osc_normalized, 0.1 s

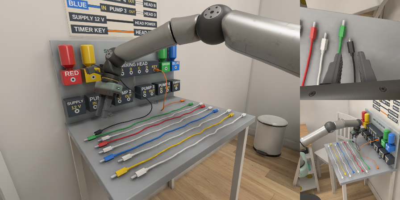R 688 230 74, -10 41 -91, 97 24 0, 25. Camera 127 422 287, 76 -58 -28, -61 -79 -4

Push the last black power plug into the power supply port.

[0.008, 0.006, -0.034, 0.001, 0.002, 0.053, 0.54]
